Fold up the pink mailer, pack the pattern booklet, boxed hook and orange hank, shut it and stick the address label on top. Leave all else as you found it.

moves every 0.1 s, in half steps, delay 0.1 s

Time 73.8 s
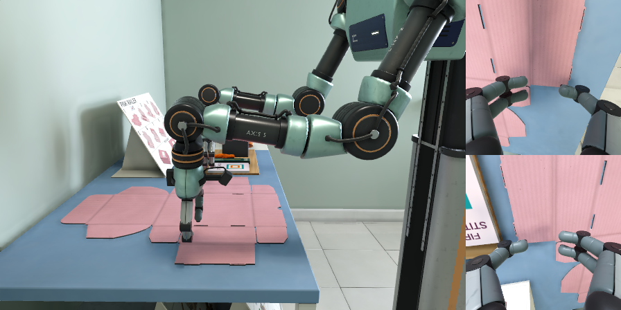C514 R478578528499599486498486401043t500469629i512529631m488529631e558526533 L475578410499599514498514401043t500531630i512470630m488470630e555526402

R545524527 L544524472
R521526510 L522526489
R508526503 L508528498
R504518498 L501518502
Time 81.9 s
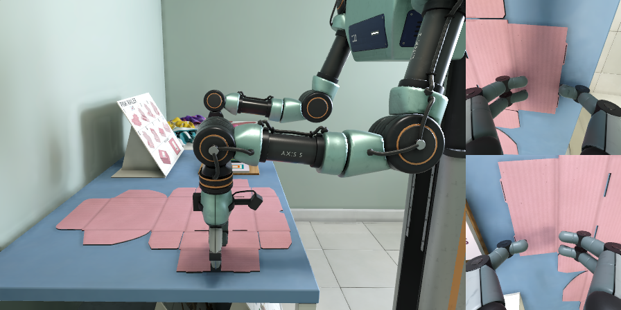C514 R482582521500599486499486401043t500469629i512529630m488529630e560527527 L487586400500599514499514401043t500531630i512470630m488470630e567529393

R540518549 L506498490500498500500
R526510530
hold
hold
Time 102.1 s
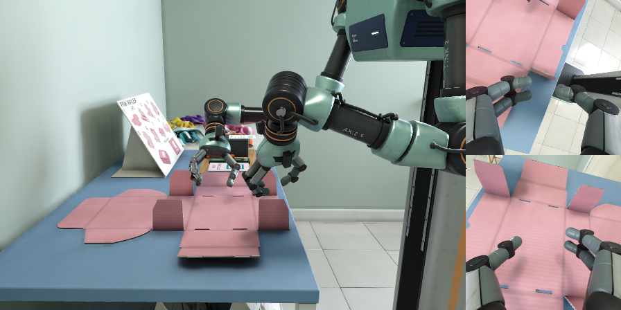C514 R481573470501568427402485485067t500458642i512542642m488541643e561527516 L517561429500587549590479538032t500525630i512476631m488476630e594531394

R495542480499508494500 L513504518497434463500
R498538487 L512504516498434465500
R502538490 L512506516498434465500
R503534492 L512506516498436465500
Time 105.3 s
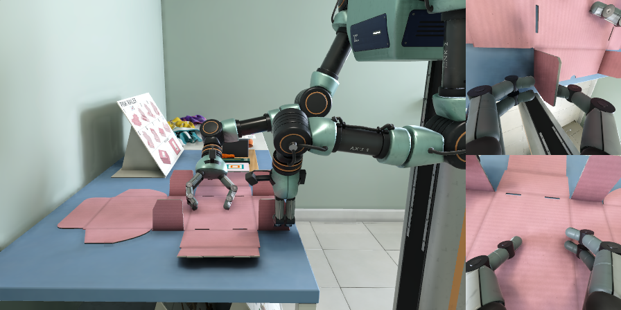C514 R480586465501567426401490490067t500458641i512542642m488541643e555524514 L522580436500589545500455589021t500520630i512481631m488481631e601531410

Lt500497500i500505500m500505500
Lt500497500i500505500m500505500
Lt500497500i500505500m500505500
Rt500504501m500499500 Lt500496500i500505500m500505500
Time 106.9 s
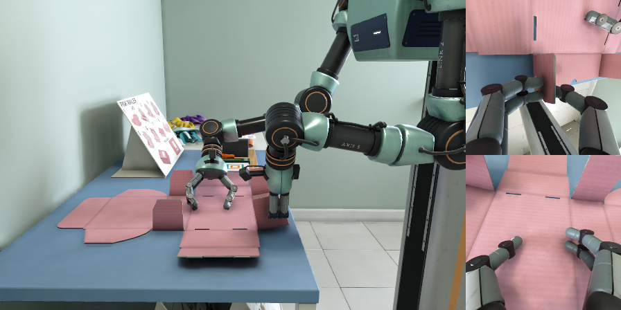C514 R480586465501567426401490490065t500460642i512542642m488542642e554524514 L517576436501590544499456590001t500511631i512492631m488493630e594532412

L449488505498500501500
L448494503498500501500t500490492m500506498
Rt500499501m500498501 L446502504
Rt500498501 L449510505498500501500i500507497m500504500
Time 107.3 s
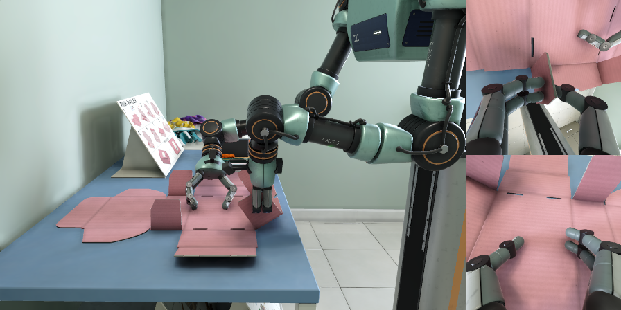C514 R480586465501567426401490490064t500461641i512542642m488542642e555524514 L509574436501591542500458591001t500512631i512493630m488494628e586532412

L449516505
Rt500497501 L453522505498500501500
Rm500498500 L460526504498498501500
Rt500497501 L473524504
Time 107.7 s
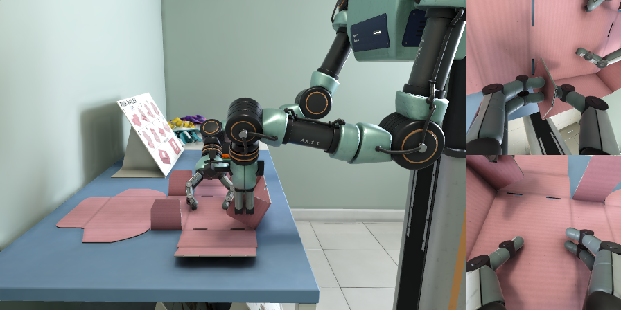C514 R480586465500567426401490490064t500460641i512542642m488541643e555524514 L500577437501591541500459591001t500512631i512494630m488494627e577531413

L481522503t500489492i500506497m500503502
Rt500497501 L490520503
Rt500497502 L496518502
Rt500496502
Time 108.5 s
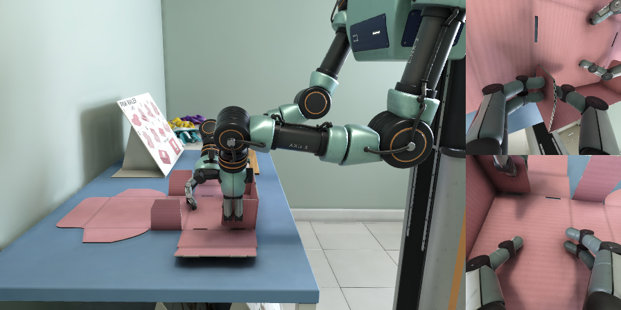C514 R479586465501567426401490490065t500459642i512542642m488540643e554524514 L495580437500592540500460592001t500512630i512494630m488493628e573531413

R507514501t500499498i500495495m500496495
R508492503503502501500t500503493i500494493m500496493
R512464505502504499500t500506491i500491489m500492489 L505508502
R520430508499508494500t500509490i500496493m500496493
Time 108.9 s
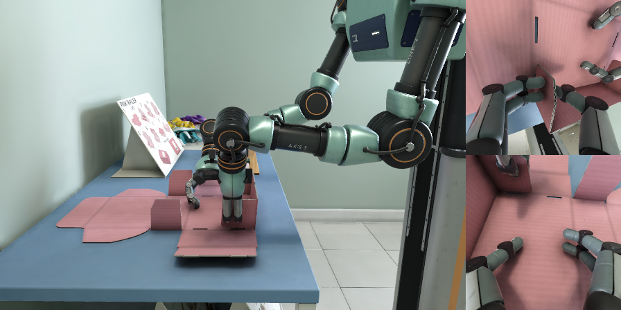C514 R480585465501568427401491491057t500461637i512536637m488536637e555525514 L494581437501592540500460592001t500512630i512494630m488493629e573531413

R537418511496514487500t500508494i500496496m500496495 Lt500489491m500503502
R557424516494512487500t500505497i500496499m500496498
R572436520493508490500t500502502i500500499m500501500
R580456521t500499504i500495498m500496498
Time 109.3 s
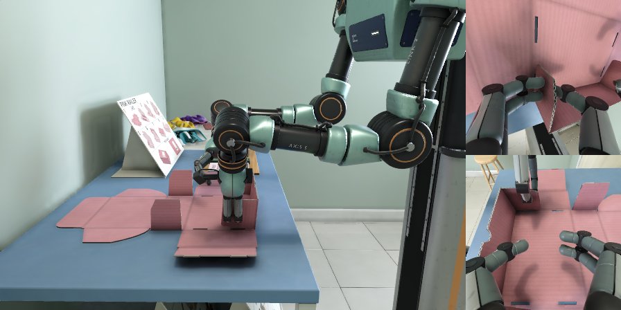C514 R488570468500566425400498499043t500470629i512530631m488530631e566529513 L495581437500592540500460592002t500512630i512494630m488492630e574531413

R585474518495500498500t500495503i500498500m500498500
R583494515t500500498i500498500 Lm500505499
R575508512t500502497
R548508507t500500498
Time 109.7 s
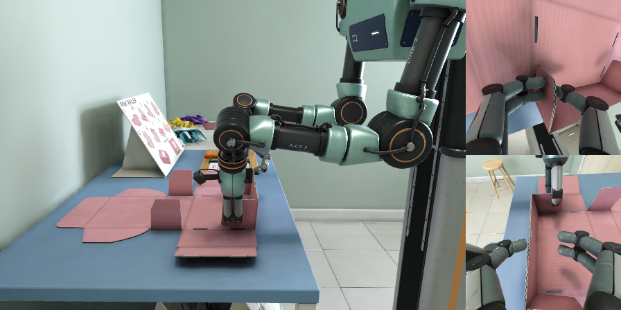C514 R506566471500564423400499500042t500469630i512528630m488528631e586532514 L495581437500592540500460592002t500512630i512494630m488492630e574531413

Rt500507497i500493498m500493498
R503500501t500502500i500500501m500499500
Rt500501500i500501500m500501500
Ri500503501
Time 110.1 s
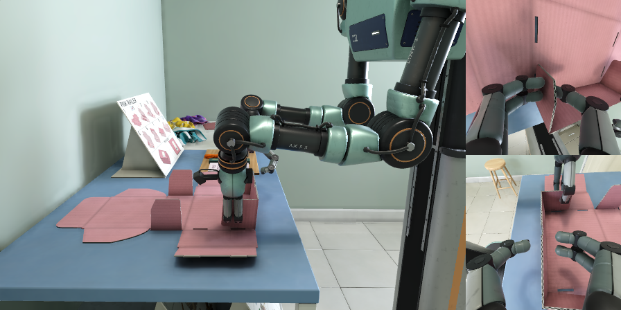C514 R509567472500564423400499500036t500473629i512525630m488525630e588532515 L494581437500592540500460592002t500512630i512494630m488492630e574531413

R502500499t500501500i500498500m500499500
R500516500t500502499
R496536500500502500500t500502500i500499500m500499500 Li500505498
R496546500t500505500i500496500m500495500
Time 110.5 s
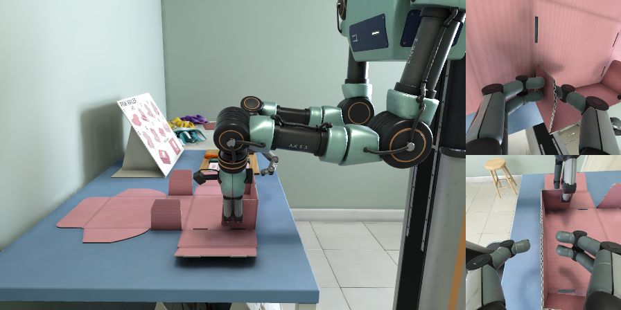C514 R508569472500564423400499499035t500473629i512525630m488526630e588532515 L495581437500592540500460592002t500512630i512494630m488492630e574531413

R498542501
R500526500t500501500i500499500m500499500
Rt500505497i500495498m500495498
Rt500501500i500499500m500499500
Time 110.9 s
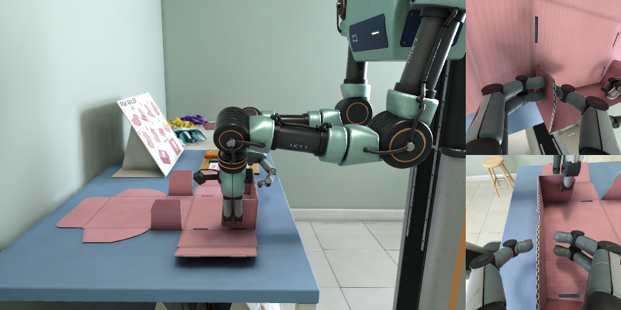C514 R508577472500564423400500500028t500477629i512522630m488522630e587532516 L495581437500592540500460592002t500512629i512493630m488492630e574531413

Rt500503499i500496499m500496499
R503500501t500498501i500500501m500501501
Rt500503501i500496501m500496501
Rt500503501i500496501
Rt500504500i500495500m500496500
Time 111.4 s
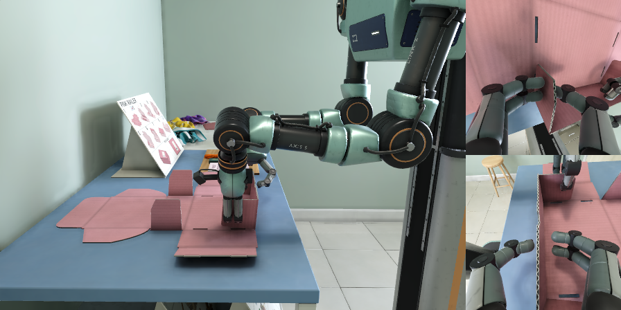C514 R508577472499564423400500500022t500480629i512518631m488519630e587532516 L495581437500592540500460592002t500512629i512493630m488492630e574531413

Rt500504500i500495500m500495500 Li500505499
Ri500495500m500495500
Rt500503500i500495500m500495500
Rt500503500i500495500m500495500
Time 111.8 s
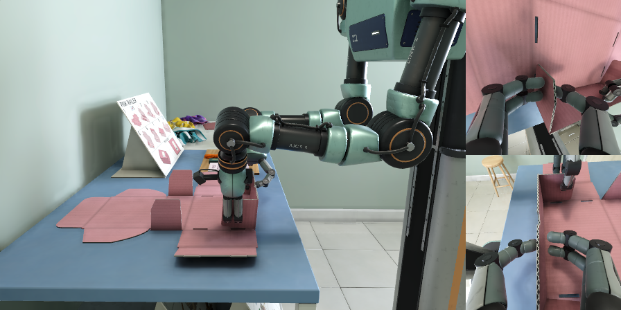C514 R508577472499564423400500500011t500484629i512512631m488512630e587532516 L494581437500592540500460592002t500512629i512493630m488492630e574531413

Rt500504500i500495500m500495500
Rt500504500i500495500m500495500
Rt500499500i500495500m500495500
Rt500503498i500498499m500498499
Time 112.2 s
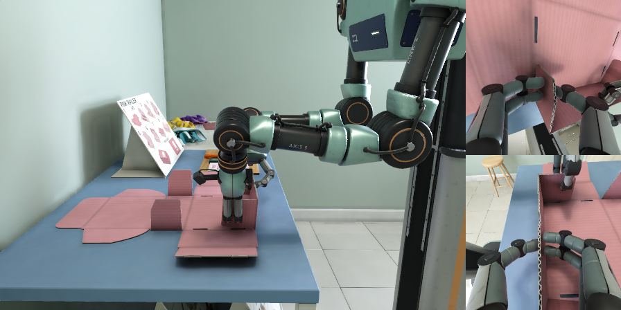C514 R508577472499564423400500500002t500487630i512506631m488507631e587532516 L494581437500592540500460592002t500512629i512493630m488492630e574531413

Rt500509493i500494495m500494495
Rt500516488i500489491m500489491
Rt500516489i500488491m500487491
Rt500517490i500486492m500486492
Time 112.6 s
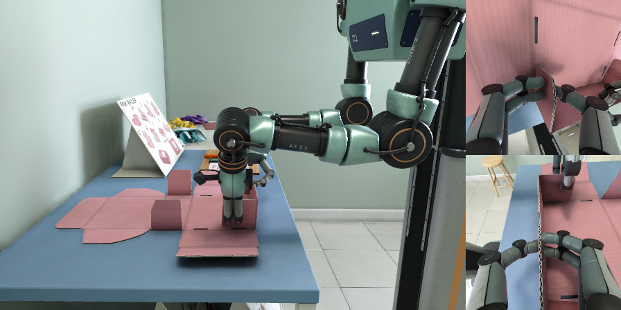C514 R508577472499564423400499500000t500489627i512505629m488506629e587532516 L495581437500592540500460592002t500512629i512493630m488493631e574531413

R503502501t500517489
R502506499i500486491m500485491 Lt500488491i500504499m500506498
R502510499i500485490
R502514499
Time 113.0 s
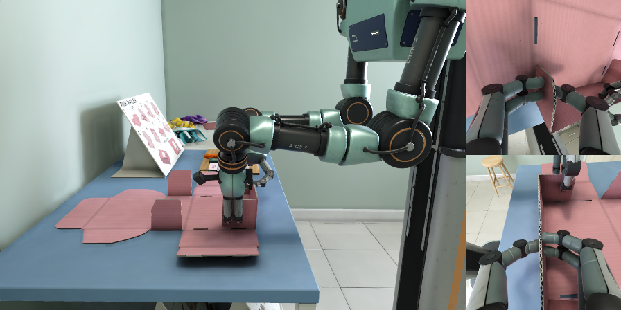C514 R508577472499564423400499500000t500490628i512505630m488506630e587532516 L495581437500592540500460592002t500512629i512493630m488492631e574531413

R502516499 L503500501
L498496501t500490492m500505498
R502516499 L496494502t500495497i500502500m500503499
Lt500501500i500500499m500500499
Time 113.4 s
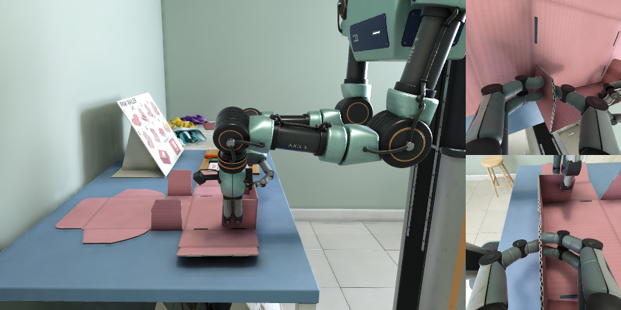C514 R508577472499564423400498500000t500490628i512505629m488506630e587532516 L495581437501592540500460592002t500512630i512493631m488492631e573531413

Lt500502500i500499500m500499500
Lt500503499i500497499m500497499
Lt500504499i500496499m500496499
L499500498500502500500t500509500i500489500m500489500
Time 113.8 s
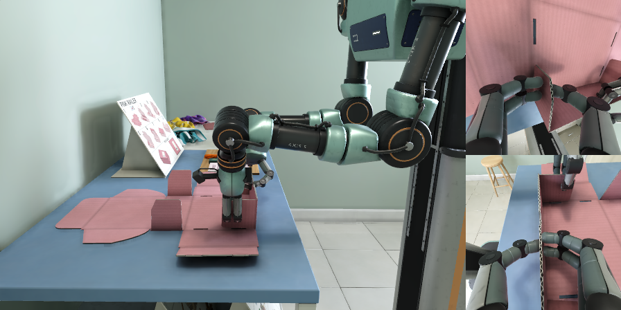C514 R507577472499564423400498500000t500490628i512505629m488505629e587532516 L494580438500591540500460591007t500514630i512491630m488490631e573531413

Lt500509501i500488500m500488500
hold
Lt500503500i500495500
hold
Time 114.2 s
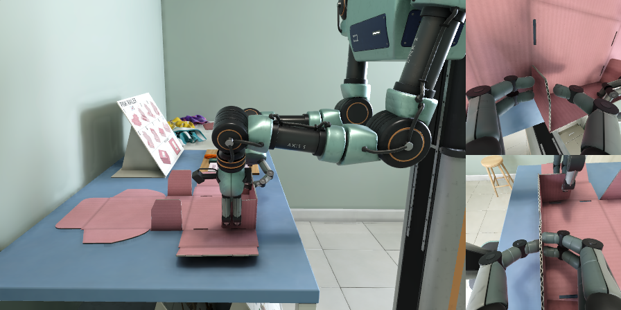C514 R507577472499564423400498500000t500490628i512505629m488505629e587532516 L494580437501591540501460591027t500523630i512479630m488479631e573531413

hold
hold
L500482500t500502500i500497500m500498500
L501460497
L492442497498500501500i500498500
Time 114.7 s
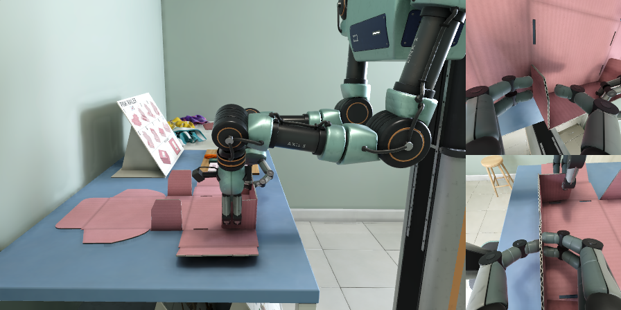C514 R507577472499564423400498500000t500490628i512505629m488505629e587532516 L494577437501591540501460591032t500525630i512476630m488476631e573531413

L482442495495500503500
L454452496491500504500
L428476498489498505500
L402488500487498509500
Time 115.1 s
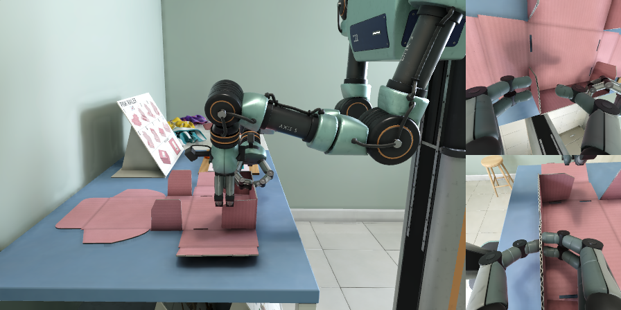C514 R507577472499564423400498500000t500490628i512505629m488505629e587532516 L485567436498593535501465594033t500526630i512476630m488476631e564529415

L394498499487498509500
L390500499486500512500
L392500498486500512500
L400502500486500512500
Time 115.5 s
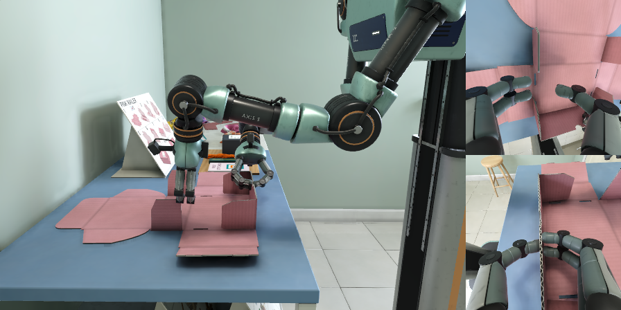C514 R507577472499564423400498500000t500490628i512505629m488505629e587532516 L466568436492596527503473596033t500526630i512476630m488476631e551523416

L413508501489498510500
L446510500492498506500
hold
hold
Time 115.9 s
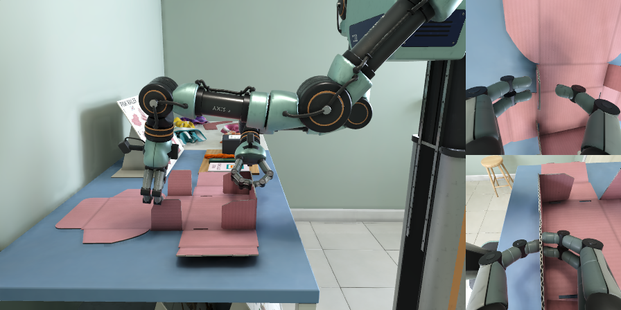C514 R507577472499564423400498500000t500490628i512505629m488505629e587532516 L451569436487597520503480598033t500526630i512476630m488476631e538515417

L503500501501500502500
hold
L500502500t500498500i500501500m500502500
L501516497t500497500
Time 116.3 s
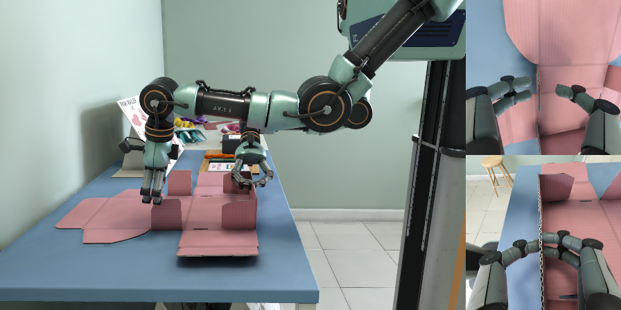C514 R507577472499564423400498500000t500490628i512505629m488505629e587532516 L451569436487597521504480598033t500526630i512476630m488476631e538515417

L501538497500498500500t500498500m500501500
L504550498t500498499i500502500m500502500
L502550499500498500500t500494497i500505498m500505498
L502544499t500501500i500501500m500501500
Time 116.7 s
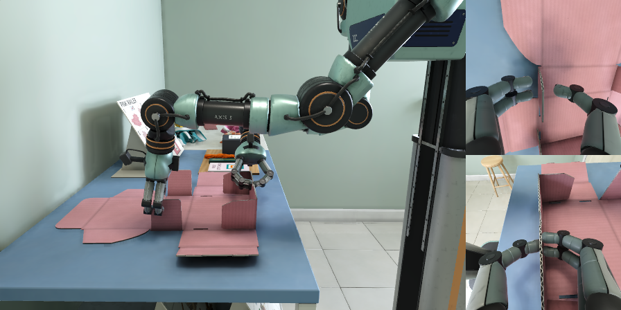C514 R507577472499564423400498500000t500490628i512505629m488505629e587532516 L451576436487597520503480598028t500523629i512477630m488478631e538515417

L500536500t500499500i500502500m500502500
L500522500t500502501i500500501m500499501
Li500500501
hold
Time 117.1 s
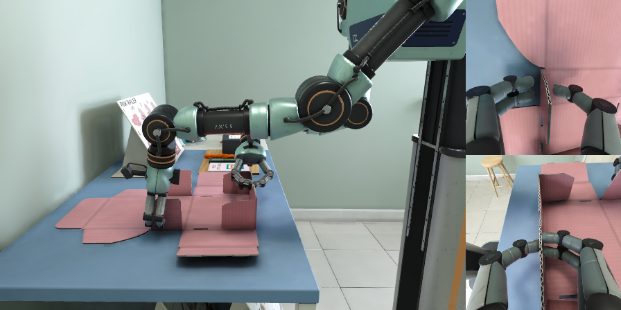C514 R507577472499564423400498500000t500490628i512505629m488505629e587532516 L451583436486597520502480598026t500522629i512479631m488479631e537514416

Lt500498500i500501500m500502500
Lt500495500i500505500m500505500
hold
Lt500496500i500505500m500505500
Li500505500m500505500
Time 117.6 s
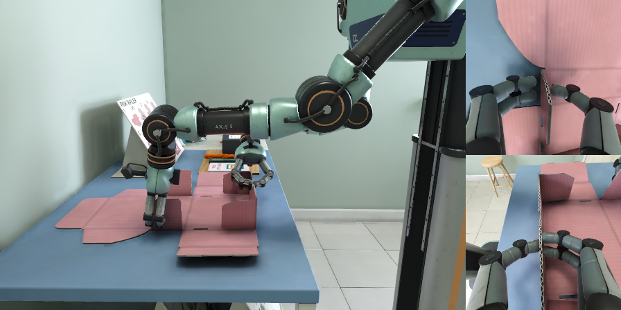C514 R507577472499564423400498500000t500490628i512505629m488505629e587532516 L451583436486597520502480598017t500518629i512483631m488484631e537515416

Lt500498500i500505500m500505500
Lt500497500i500505500m500505500
Lt500497500i500505500m500505500
Lt500496500i500505500m500505500
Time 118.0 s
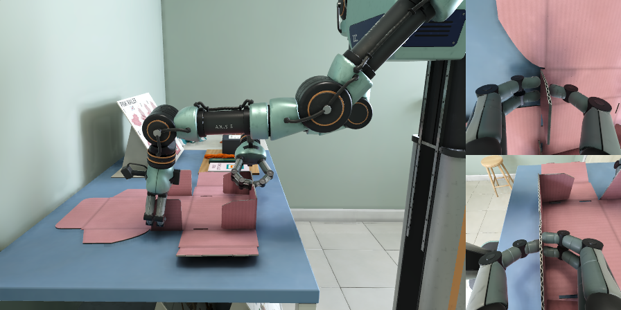C514 R507577472499564423400498500000t500490628i512505629m488505629e587532516 L451583436486597520502480598008t500515629i512489631m488490631e537515416

Lt500496500i500505500m500505500
Lt500496500i500505500m500505500
Lt500496500m500503500
Lt500496497i500503497m500504497
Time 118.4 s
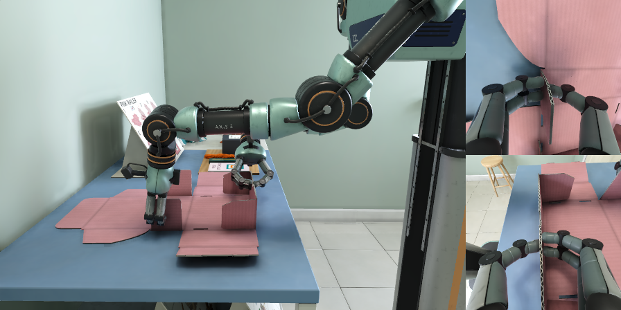C514 R507577472499564423400498500000t500490628i512505629m488505629e587532516 L451583436486597520502480598000t500511630i512494631m488494631e537515416

Lt500489492i500509493m500509493
Lt500483486i500514489m500515489
L506492504503500510500
L517482507507502523500t500483487i500516490m500516489
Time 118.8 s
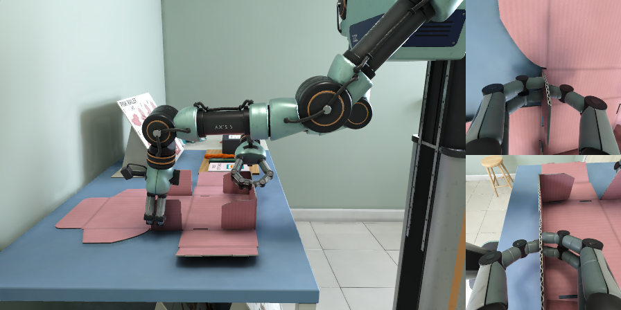C514 R507577472499564423400498500000t500490628i512505629m488505629e587532516 L451583435486597520502480598000t500509628i512494630m488494630e537515416

L529478508509502531500t500484488
L534478510510504533500
L537482511510504533500
L534486510510506533500
